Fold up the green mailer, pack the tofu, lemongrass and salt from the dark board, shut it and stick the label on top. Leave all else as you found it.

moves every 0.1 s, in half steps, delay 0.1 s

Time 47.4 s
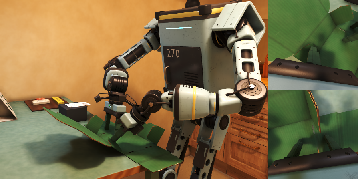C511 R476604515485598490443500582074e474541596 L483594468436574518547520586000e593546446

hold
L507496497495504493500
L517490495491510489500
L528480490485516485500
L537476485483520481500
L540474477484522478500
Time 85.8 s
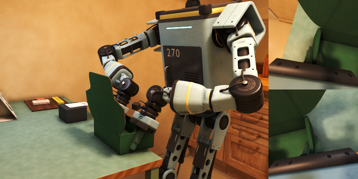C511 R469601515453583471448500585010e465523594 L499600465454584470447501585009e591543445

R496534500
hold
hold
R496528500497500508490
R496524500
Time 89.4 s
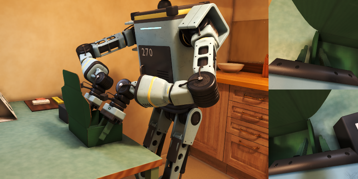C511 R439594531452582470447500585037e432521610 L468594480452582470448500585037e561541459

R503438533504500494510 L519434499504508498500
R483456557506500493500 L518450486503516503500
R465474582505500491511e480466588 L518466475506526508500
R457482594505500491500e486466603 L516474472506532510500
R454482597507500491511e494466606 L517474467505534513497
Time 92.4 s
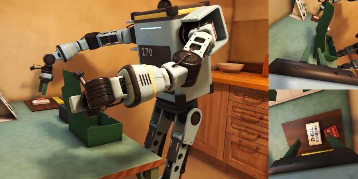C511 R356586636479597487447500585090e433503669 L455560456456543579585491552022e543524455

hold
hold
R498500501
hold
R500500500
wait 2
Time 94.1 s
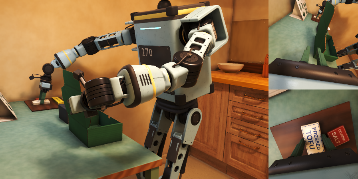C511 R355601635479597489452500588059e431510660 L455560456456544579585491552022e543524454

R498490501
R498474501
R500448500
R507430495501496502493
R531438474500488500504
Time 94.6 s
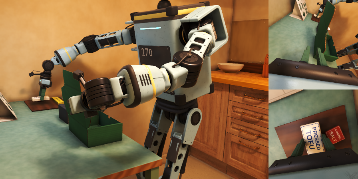C511 R354593635479597489452500588057e431507663 L455560457456544579585491552022e543524454

R554458454500480500500
R567472437500474500500e514470533
R575478430499472498500e512476523 Le499492498
R579480428499470498500e510484518
R579480428500468500500
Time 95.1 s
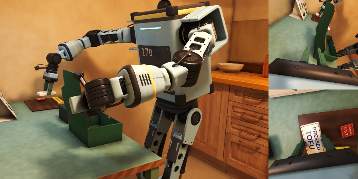C511 R371583620482597484434500575057e435499673 L455560457456544579585491552022e543524454

R581484430500470500500
R578480427499470498500
R580480426499468498500
R580482426500468500500e489490485
R579482428500470500500
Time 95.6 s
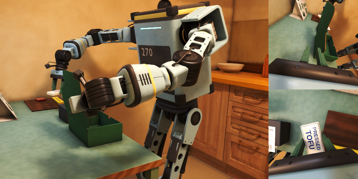C511 R393578601487597479415500553057e436497674 L455560457456544579585491552022e543523454

R579480428500470500500
R578480427499470498500
R577484425499470498500
R576490421500468500500e475494445
R570496417500466500500e474496431
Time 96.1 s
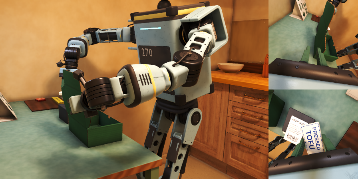C511 R415574580494597477403500526057e431495666 L455560457456544579585491552022e543523454

R564502415500466500500e475502424
R565506412499466498500e476506415
R565506410500466500500e480508411
R563504411500468500500e486508408
R561504412500468500500e491506406
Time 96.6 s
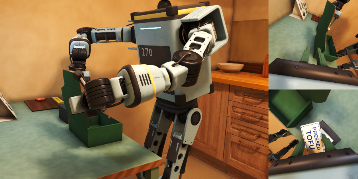C511 R433575556501597476400500494057e425496644 L455560456456544579585491552022e543523454

R564508413500466500500e497510404
R563504411498466501500e503510403
R562504414497466499500e510510405
R565506412499466498500
R562504414500468500500
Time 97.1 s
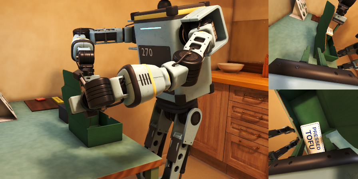C511 R450576532509597478408500462057e425498617 L455560456456544579585491552022e543523454

R550504432500474500500
R536502451498482501500
R518500475498490501500
R506500493
hold
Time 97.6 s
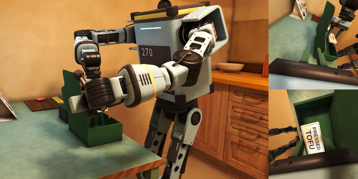C511 R460577518513597480416500446057e431502599 L455560456456544579585491552022e543523454

hold
R498516501
R498534501
R499556498e508526492
R499568498e511532489
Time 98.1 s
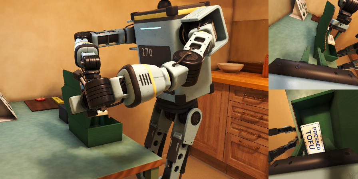C511 R460583518513597480416500446057e431504599 L455560456456544579585491552022e543523454

R497568499
R497562499
R500546500
R500530500500502500508
R500522500
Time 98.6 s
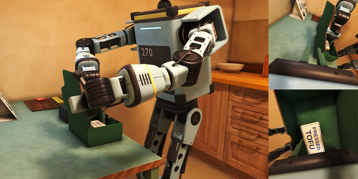C511 R460599518513597480416500446057e434514597 L455560457456544579585491552022e543523454

R500518500500500500510
R500512500500500500507
hold
hold
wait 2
R500490500
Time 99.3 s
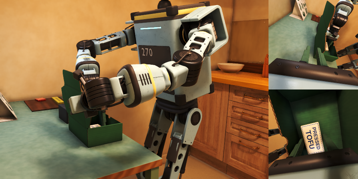C511 R460602518513597480416500446064e435516596 L455560456456544579585491552022e543523454

R500474500
R500448500e487464505
R499428503e484452509
R496416506e483448516
R490416517e481450523
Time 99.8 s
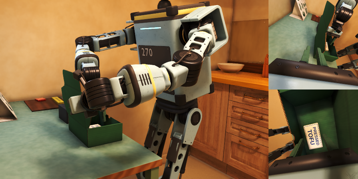C511 R460592518513597480416500446064e433509598 L455560456456544579585491552022e543523454

R472442542503500501500e477460544
R454470567503500503503e475472565
R445488581505500502500e476482579
R441490587505500502500e481484584
R439490588505500502500e485482584
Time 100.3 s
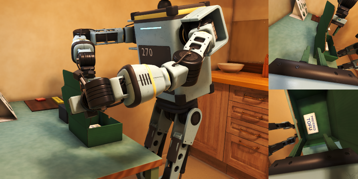C511 R451578532511598482415500447067e426499612 L455560457456544579585491552022e543523454

R441492587505500502500e490484584
R442494585505500502500e495486582
R440492585505500502503e501486580
R438490586505500502500e505486580
R443492587505502502500e508490577
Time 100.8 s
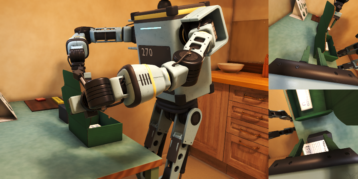C511 R434575556509599486415500447070e424495635 L455560456456544579585491552022e543523454

R441492587505502502500e512490575
R440492585504500505500e516492571
R441498587504500505500e519494568
R445508588505502502500e519498561
R446514589505502502500e521504556
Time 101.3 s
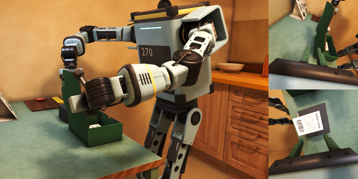C511 R418573579506599489415500447070e428493656 L455560456456544579585491552022e543523454

R448516589505500502500e522506554
R448520589505500502500e522504547
R451526592505500502500e522506543
R448520589504500505500
R448520589506502504500
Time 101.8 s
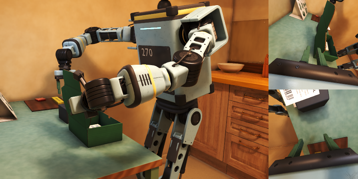C511 R403578604504600494415500448070e433494670 L455560456456544579585491552022e543523454

R449524591505502502500
R448522589503500503500
R448520589504500505500
R451518585506502504500e506502510
R460516571e502500504
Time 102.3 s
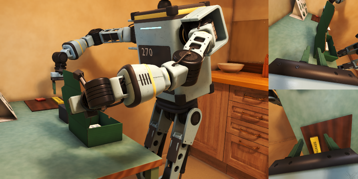C511 R389584629501600498415500448070e438496678 L455560457456544579585491552022e543523454

R471512549503500503500
R485506526
hold
hold
hold
